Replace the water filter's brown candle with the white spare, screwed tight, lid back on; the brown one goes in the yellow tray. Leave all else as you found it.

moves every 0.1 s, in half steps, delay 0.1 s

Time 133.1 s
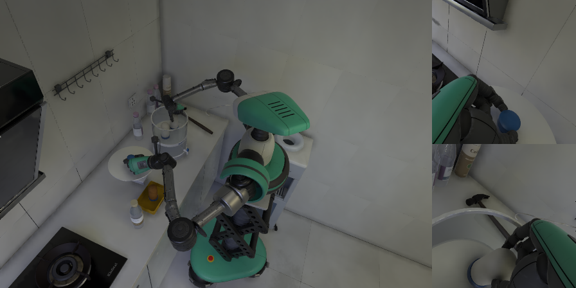C547 R466781563499600501535500594024t511520624i516575625m507545563r490543556l478542551e535712566 L429754457455557569584500555017t514476624i515431625m506455563r490457556l478458550e496731357

R503508499t514542483
hold
R503508499501504498500
R503508499501512498500t515542483
R503508499500518500500
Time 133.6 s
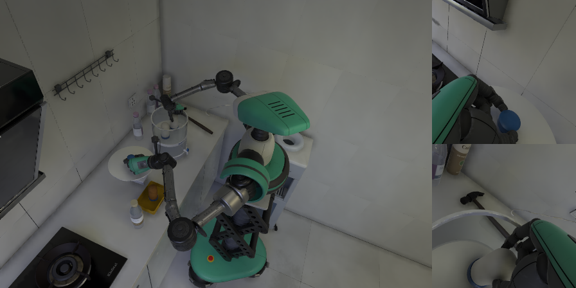C547 R466781563500600501539500592024t510520624i517575625m507545563r490543556l478542551e534712565 L430754457455557569584500555017t514476624i515431625m506455563r490457556l478458551e496731357

R502508501498516499500t517542483
hold
R503506499
Rt520543482
hold
R503506499501510498500
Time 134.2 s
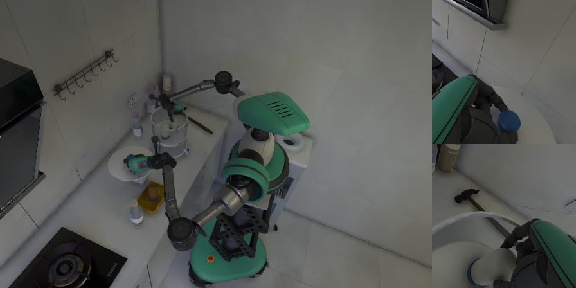C547 R466781563500600500546500589024t508521623i518575625m507545563r490543556l478542551e533713564 L429754457455557569584500555017t514476624i515431625m506455563r490457556l478458551e496731357

R503508499501518498500t521543482
hold
R503506499498510499500
hold
hold
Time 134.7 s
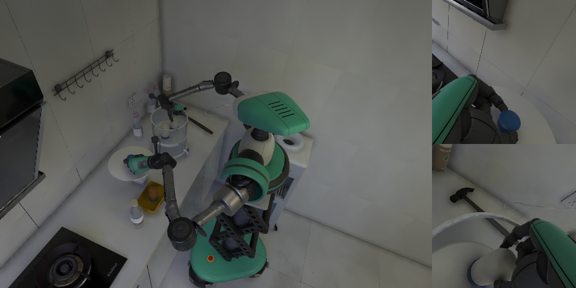C547 R466781563500600501551500586024t507521623i519575625m507545563r490543556l478542551e532713563 L429754457455557569584500555017t514476624i515431625m506455563r490457556l478458551e496731357

Rt513523495i499474493
Rt500501500i500500501
Rt500499500i500501500
Rt501499500i500502500
Rt501498500i500501500
Rt501498500i500502500
Rt505488500i499509500m500499504r500498504l500499503
